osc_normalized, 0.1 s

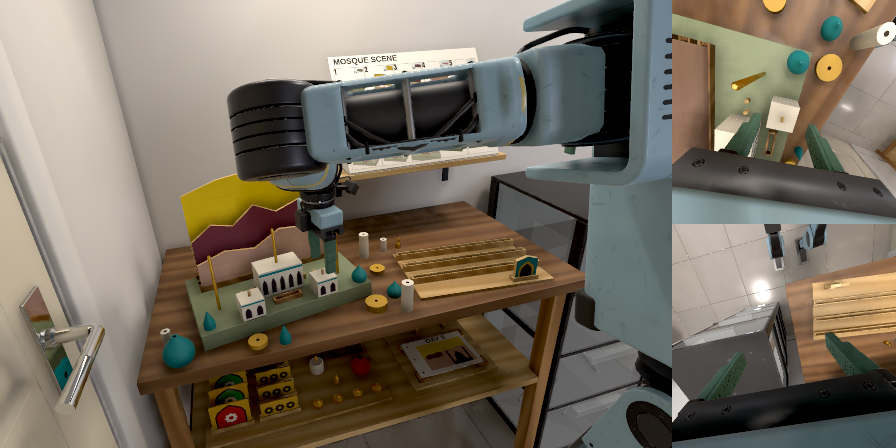R 341 -132 279, 0 0 -100, 0 100 0, 110. L 366 477 110, -1 0 -100, -98 -18 1, 62. Base. Camera -337 633 513, 88 -23 -41, -28 -96 -5

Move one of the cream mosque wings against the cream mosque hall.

[0.000, 0.000, 0.000, 0.000, 0.000, 0.000, -1.00, 0.005, 0.003, -0.056, 0.000, 0.002, -0.011, -0.13, 0.000, 0.000, 0.000]
